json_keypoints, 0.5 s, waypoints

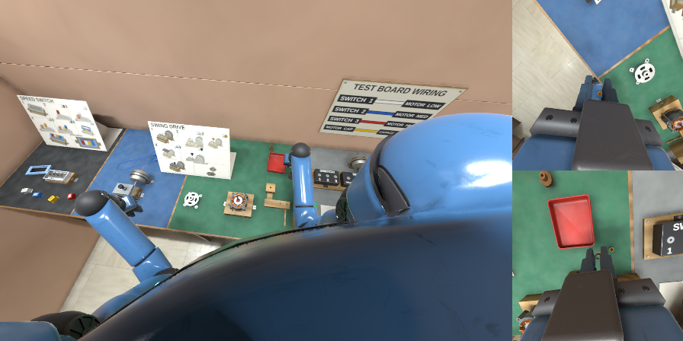R 449 -375 968, 27 -15 -95, -47 -88 0, 13. L 461 354 1048, 20 5 -98, 21 -98 0, 22. Base. Camera 91 -25 1740, 45 -19 -87, -39 -92 0
{"right": {"points": [416.3, -357.1, 1081.9, 457.1, -360.1, 967.9, 441.4, -389.5, 967.9]}, "left": {"points": [436.8, 348.5, 1165.7, 465.6, 333.9, 1048.2, 456.8, 374.5, 1048.4]}, "base": [0.0, 0.0, 0.000]}

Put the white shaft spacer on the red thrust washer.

{"right": {"points": [372.8, -181.0, 1129.8, 410.7, -188.3, 1015.7, 401.6, -206.1, 1015.6]}, "left": {"points": [436.6, 348.5, 1165.7, 465.5, 333.9, 1048.4, 456.7, 374.5, 1048.5]}}
